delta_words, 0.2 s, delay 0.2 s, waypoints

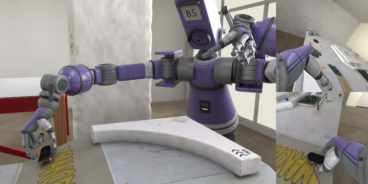R -294 312 670, 42 85 -33, -90 34 -27, 30, tips 15 16 124, 15 78 125, 6 43 75, -10 40 66. L 219 17 625, -79 53 -33, -36 4 93, 96, tips 15 12 123, 21 -106 124, 4 -106 125, -13 -107 122. Camera 366, 0 19 98, 100 0 0

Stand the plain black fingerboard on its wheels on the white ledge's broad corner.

R right 2 down 5 near 1 tipleft 1 open 1t500500500i500500500m500500500r500500500 L right 0
